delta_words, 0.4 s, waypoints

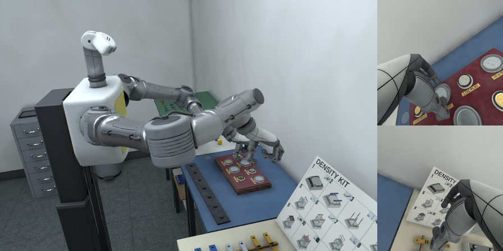R 221 558 919, 0 100 0, 100 0 -4, 30, tips 14 19 122, 16 83 123, 7 47 80, -11 43 71. L 222 780 1328, 2 100 -1, -97 2 -26, 17, tips 16 -27 123, 17 -74 124, 7 -47 72, -11 -45 64. Base. Camera 851, -3 40 91, 100 6 0

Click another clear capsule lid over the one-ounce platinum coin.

R right 0 open 1t500499500i500499500m500500500r500500500 L right 18 down 5 near 38 cw 2 tipright 1 close 15t501491497i501509497m500499497r499498497 B500500500
